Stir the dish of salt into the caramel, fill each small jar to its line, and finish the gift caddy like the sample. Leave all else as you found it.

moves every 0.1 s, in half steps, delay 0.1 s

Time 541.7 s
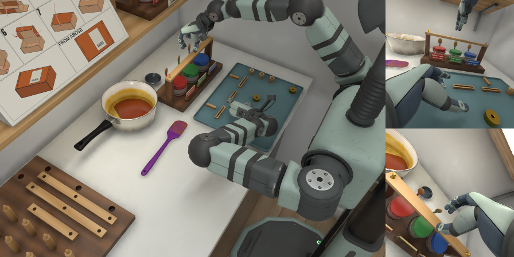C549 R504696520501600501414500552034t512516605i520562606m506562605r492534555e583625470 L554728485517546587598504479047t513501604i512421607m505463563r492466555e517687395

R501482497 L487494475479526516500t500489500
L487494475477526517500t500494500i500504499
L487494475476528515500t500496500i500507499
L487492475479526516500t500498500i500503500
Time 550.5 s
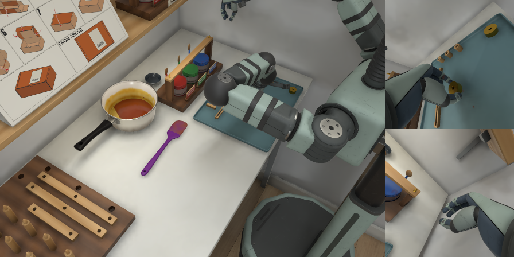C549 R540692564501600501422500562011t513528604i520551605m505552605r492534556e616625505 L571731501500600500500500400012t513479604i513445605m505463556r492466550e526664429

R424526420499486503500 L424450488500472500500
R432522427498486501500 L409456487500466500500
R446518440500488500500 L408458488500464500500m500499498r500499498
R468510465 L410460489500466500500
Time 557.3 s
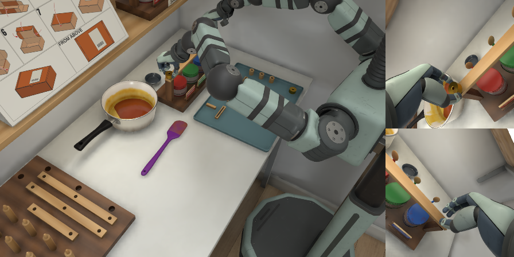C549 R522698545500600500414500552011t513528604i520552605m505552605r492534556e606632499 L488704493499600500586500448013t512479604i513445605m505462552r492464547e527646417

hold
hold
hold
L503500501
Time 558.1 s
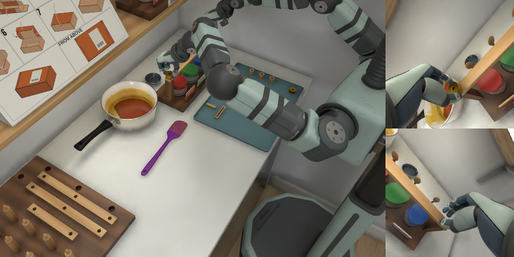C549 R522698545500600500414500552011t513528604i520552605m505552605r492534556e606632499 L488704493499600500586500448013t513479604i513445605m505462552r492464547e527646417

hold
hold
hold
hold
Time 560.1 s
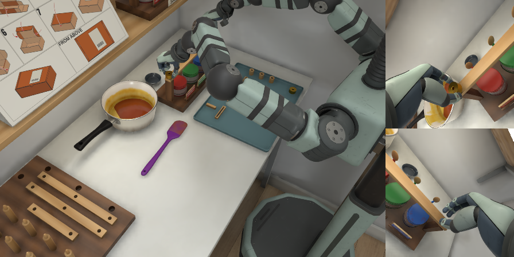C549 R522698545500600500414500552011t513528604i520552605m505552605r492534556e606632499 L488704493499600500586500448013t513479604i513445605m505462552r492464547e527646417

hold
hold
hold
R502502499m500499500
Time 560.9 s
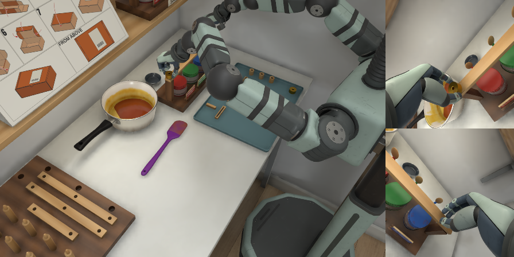C549 R519704544500600500414500552005t513530604i520548605m505548606r492534556e604636500 L488704493500600500586500448013t512479604i513445605m505462552r492464547e527646417

R503508501t500504500i500495500m500495500
Ri500496500m500496500
Rt500504500
Rt500502499i499497499m500498499
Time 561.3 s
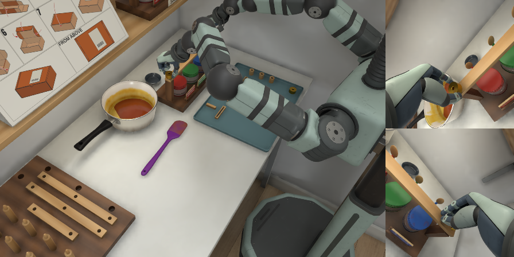C549 R519704545499600501414499552000t513534604i520543606m505543606r492534556e603637500 L488704493499600500586500448013t512479604i513445605m505462552r492464547e527646417

Rt500508497i498495498m500495498r500500498
Rt501513495i498492497m500493496
R505508497t501513495m500493496r500500497
R506510499i498493497
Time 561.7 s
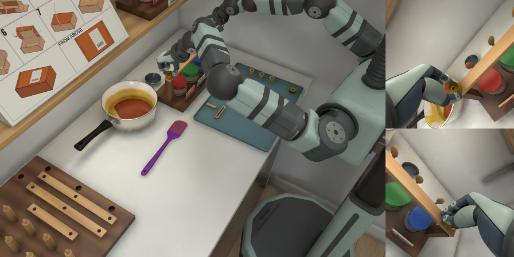C549 R519705545499600501414499552000t513537604i520541605m506541605r492534554e603638500 L488704493500600500585500448013t512479604i513445605m505462552r492464547e527646417

R505510497t501512495r500500498
R505512497r500500498
Rr500500498
Rr500500498
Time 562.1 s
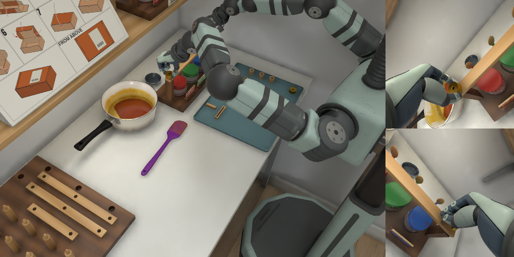C549 R519705545499600501414499552000t513537604i520541605m506540604r492534551e603638500 L488704493499600500585500448013t513479604i513445605m505462552r492464547e527646417

Rr500500498 Lt503488497i501510497
Rr500501498
Rr500501498
hold
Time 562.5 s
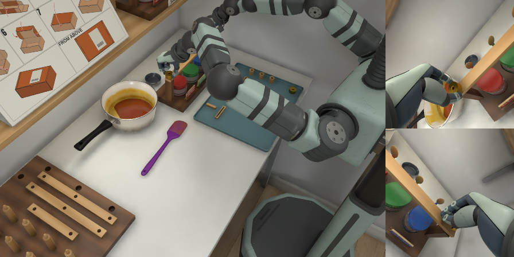C549 R519705545499600501414499552000t513537604i520541605m506540604r492534549e603638500 L488704493499600500585500448012t513479604i512445605m505462552r492464547e527646417

Rr500501499 Lt500495499i501505499m500500501r500500501
Rr500501499 Lt500504500i500496500m500500502
Lt500505500i500495500r500501502
Rr500501499 Lm500500502r500501502
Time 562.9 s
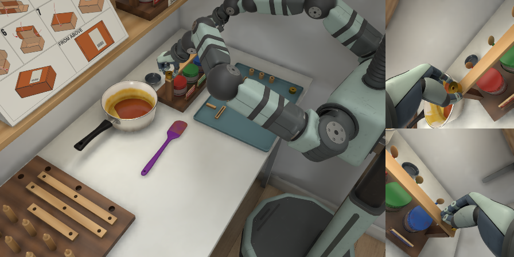C549 R519705545499600501414499552000t513537604i520541605m506540604r492535548e603638500 L488704493499600500586500448014t513480604i513444605m505462553r492464547e527646417

Li500498500m500500502
Lr500500502
Lt500499500i500501500m500500502
Lt500495500i500505500
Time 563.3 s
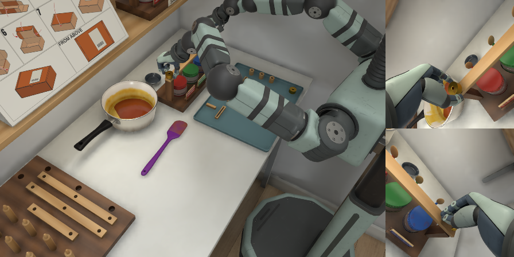C549 R519705545499600501414499552000t513537604i520541605m506540604r492536547e603638500 L488704493500600500586500448020t513484604i513440605m505462556r492465550e527646417

Lt500490499i501510499r500500501
Lt500487498i501513498
Lt498489498i502511497
Li502511497m500500501
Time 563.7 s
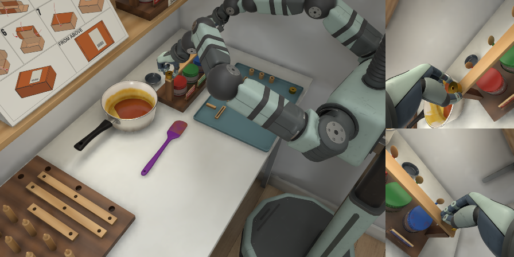C549 R519705545499600501414499552000t513537604i520541605m506540604r492536547e603638500 L488704493499600500586500448013t513479604i513445606m505462557r492464551e527646417

Lt497489498i503511497
Lt497488498i504511497
Lt496487498i505511497
Lt496486498i504512497r500500501
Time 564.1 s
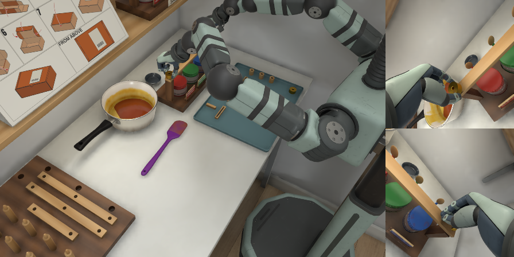C549 R519705545499600501414499552000t513537604i520541605m506540604r492536547e603638500 L488704493499600500586500448012t510479605i516445606m505462558r492464551e527646417

Lt497486498i503513497
Lt499486498i501513497
Lt500486498
Lt503490499i499509497
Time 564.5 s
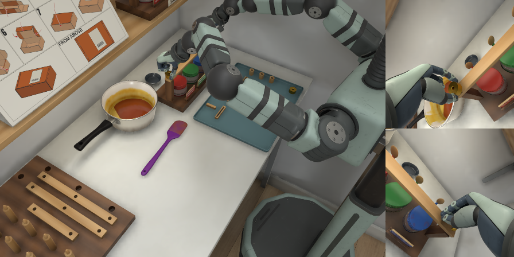C549 R519705545499600501414499552000t513537604i520541605m506540604r492536547e603638500 L488704493499600500586500448008t503476605i523448606m505462558r492464552e527646417

Lt500495500i501504499
Lt496500500i503499500
Lt496502500i503497500
Lt500504500i499494500
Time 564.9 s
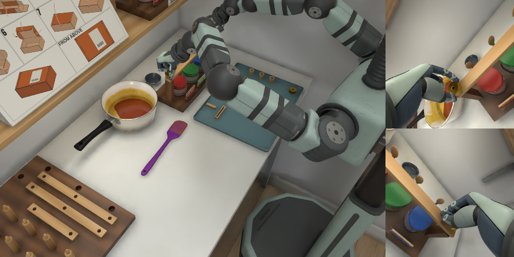C549 R519705545499600501414499552000t513537604i520541605m506540604r492536547e603638500 L488704493499600500586500448006t500475605i527450606m505462558r492464552e527646417

Lt507507500i492492500
Lt513507500i487493500
Lt513506499i487496500
Lt500499500i501500500m500500501
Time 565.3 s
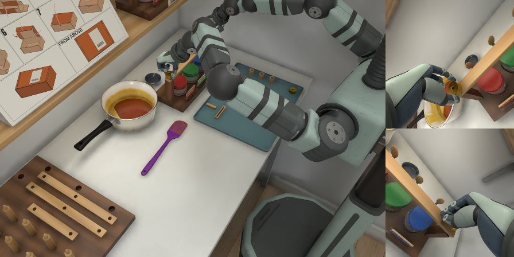C549 R519705545499600501414499552000t513537604i520541605m506540604r492536547e603638500 L488704493499600500586500448017t507481605i518441606m505462558r492464552e527646417

Lt503500500i497498500m500501504r500501503
Lt502500500
Li496498499m500501504r500501503
Lt502496499i498501499r500501501
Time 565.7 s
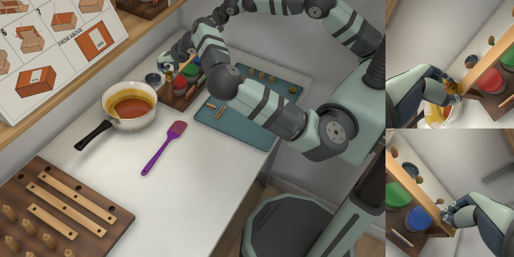C549 R519705545499600501414499552000t513537604i520541605m506540604r492536547e603638500 L488704493499600500586500448017t510482605i515439606m505463561r492465554e527646417

Lt501493500i499505500
Li499503500
Lt501500500i499504500
Li500505500
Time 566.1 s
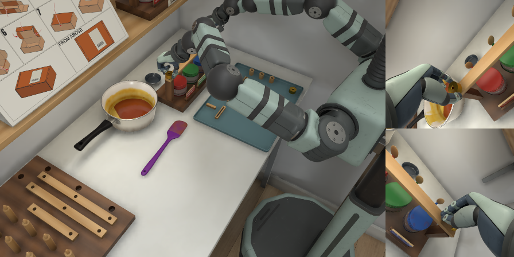C549 R519705545499600501414499552000t513537604i520541605m506540604r492536547e603638500 L488704493499600500586500448013t512479605i513442605m505464563r492466555e527646417

hold
Lt500494499i500502500
Lt501488497i501505498m500500498r500500498
Lt501487497i501506498m500500497
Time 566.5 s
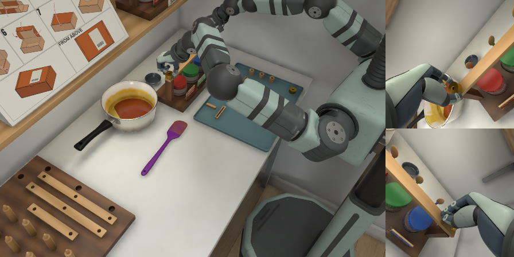C549 R519705545499600501414499552000t513537604i520541605m506540604r492536547e603638500 L488704493499600500586500448014t513480605i513444606m505464563r492466555e527646417

Li501508498r500500497
Lm500500497
Lm500500497r500500498
Lt501489498r500500498
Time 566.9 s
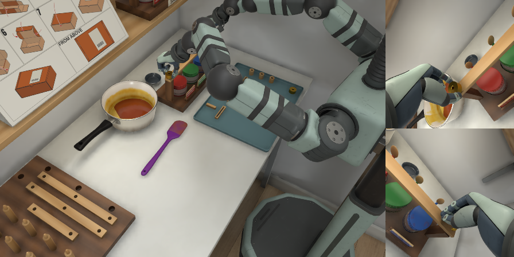C549 R519705545499600501414499552000t513537604i520541605m506540604r492536547e603638500 L488704493499600500586500448012t512478604i513444605m506464559r492466552e527646417

Lm500500497r500500498
hold
Lm500500497r500500498
hold
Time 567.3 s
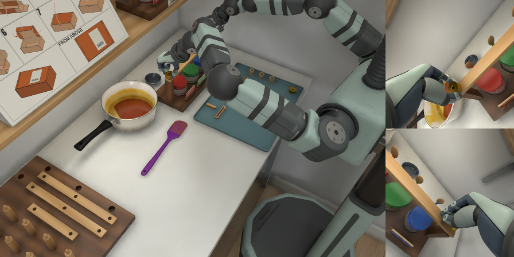C549 R519705545499600501414499552000t513537604i520541605m506540604r492536547e603638500 L488704493499600500586500448012t512478605i513444605m506463556r492466550e527646417

hold
Lm500499498r500499498
hold
hold
